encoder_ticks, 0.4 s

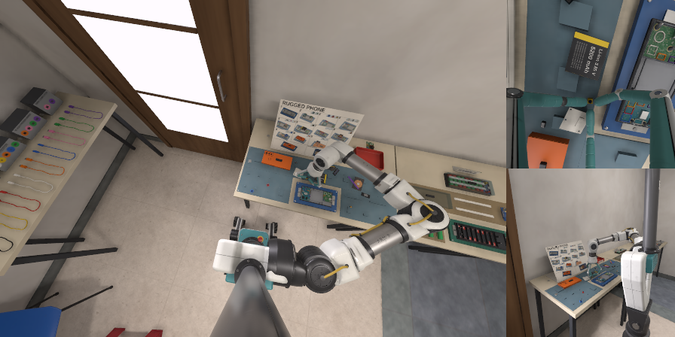R joints 110 62 -115 110 -88 77 69, 469 -259 -2, 0 0 -100, -93 37 0, 15, tips 0 -14 167, 12 7 167, -12 7 167. Torso joints 271. Base. Camera 124 0 947, 36 6 -93, 15 -99 -1
3305,2756,741,3305,1045,2920,2829,15,0,-14,167,12,7,167,-12,7,167,271,0,0,2048

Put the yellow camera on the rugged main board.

3287,2752,737,3303,1031,2903,2833,15,0,-13,167,12,7,167,-13,7,167,271,0,0,2048
